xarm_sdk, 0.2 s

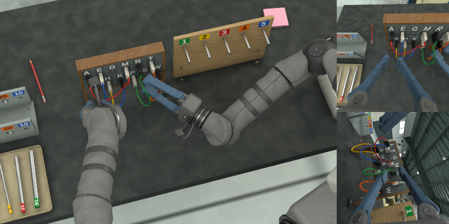R 647 157 178, 92 38 9, -7 -7 100, 36. L 665 319 190, 61 -17 -77, -42 -90 -14, 24. Camera -50 572 1585, 38 -26 -89, -56 -83 0
right.set_servo_cartesian([647.5, 156.7, 177.7, 84.8, -2.2, 112.9])
right.set_gripper_position(245)
left.set_servo_cartesian([664.6, 319.3, 190.1, -169.9, -38.5, -31.3])
left.set_gripper_position(163)

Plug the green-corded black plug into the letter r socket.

right.set_servo_cartesian([595.6, 154.2, 186.6, 84.4, -2.5, 112.9])
left.set_servo_cartesian([664.7, 319.2, 190.0, -169.9, -38.5, -31.3])
